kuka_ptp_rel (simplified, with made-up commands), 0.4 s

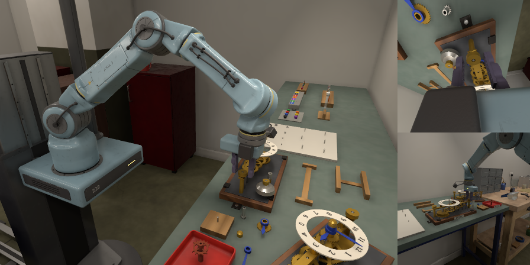R joints -19 46 -27 80 3 69 66, 660 38 95, 1 -1 -100, -99 13 -1, 34. Torso joints 534. Base. Camera 781 -530 461, -39 83 -41, 91 42 0

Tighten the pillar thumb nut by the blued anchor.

PTP_REL {A1 6.21, A2 -2.27, A3 13.44, A4 1.16, A5 -10.25, A6 -3.11, A7 -39.61}
